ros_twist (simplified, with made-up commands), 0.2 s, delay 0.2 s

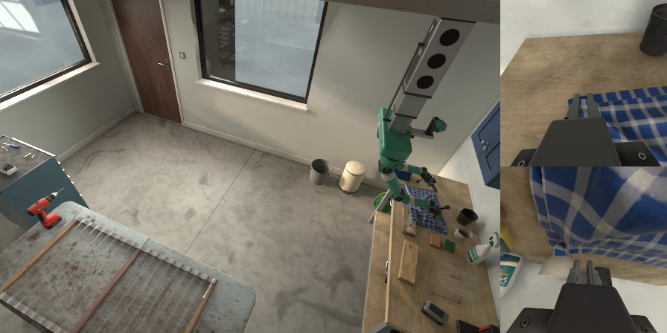R 592 -166 926, 73 10 -68, -17 98 -4, 12. L 588 174 925, 74 0 -67, -1 -100 0, 12. Base. Camera -524 -1704 2569, -21 68 -70, 95 32 3

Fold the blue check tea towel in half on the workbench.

right_twist: {linear: {x: 0.003, y: 0.004, z: -0.023}, angular: {x: 0.00, y: 0.00, z: 0.00}}
right_gripper: {position: 0.012}
left_twist: {linear: {x: 0.002, y: 0.001, z: -0.021}, angular: {x: 0.00, y: 0.00, z: 0.00}}
left_gripper: {position: 0.012}
cmd_vel: {linear: {x: 0.000, y: 0.000}, angular: {z: 0.00}}
